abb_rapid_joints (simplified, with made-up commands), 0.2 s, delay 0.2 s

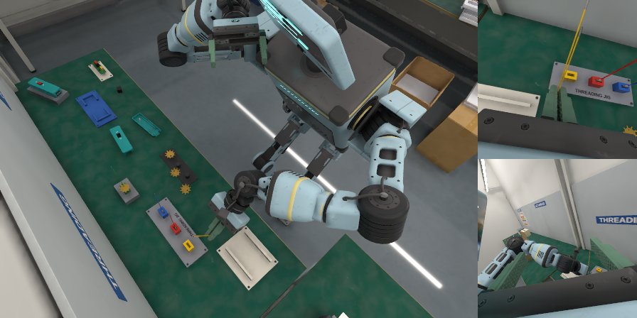R joints 115 34 -24 140 -111 77 53, 383 -69 1254, 60 80 -7, 79 -60 -10, 110. L joints 141 28 -118 106 55 -62 -88, 629 123 881, 67 0 -74, 0 -100 0, 4. Torso joints 330. Base. Camera 768 334 1702, -38 -37 -85, -75 66 6
T_ROB_R: MoveAbsJ [114.6,34.2,-23.5,140.2,-110.8,77.1,52.7], v10, fine, tool0;
T_ROB_R: g_MoveTo 110.0;
T_ROB_L: MoveAbsJ [140.6,28.3,-117.7,105.9,55.4,-61.7,-88.1], v10, fine, tool0;
T_ROB_L: g_MoveTo 3.7;
Set_torso [329.8];
Set_base [0.0,0.0,0.0];

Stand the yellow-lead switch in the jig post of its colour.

T_ROB_L: MoveAbsJ [134.1,23.2,-119.4,104.5,26.3,-67.3,-70.8], v150, fine, tool0;
T_ROB_L: g_MoveTo 0.0;
